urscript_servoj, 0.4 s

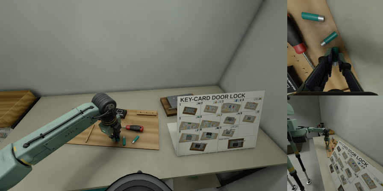R joints -87 90 87 136 -92 -92 75, 544 109 808, 0 1 -100, -83 56 0, 13. Torso joints 617. Base. Camera 239 -9 1354, 74 -8 -66, -10 -99 0
servoj([-1.5114, 1.5736, 1.5137, 2.3699, -1.6116, -1.6140, 1.3085])
rq_move(227)
set_torso([0.617])
set_base([0.000, 0.000, 0.0000])

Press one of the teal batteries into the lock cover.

servoj([-1.2831, 1.6308, 1.4237, 2.3061, -1.7165, -1.6375, 1.2801])
rq_move(240)
set_torso([0.618])
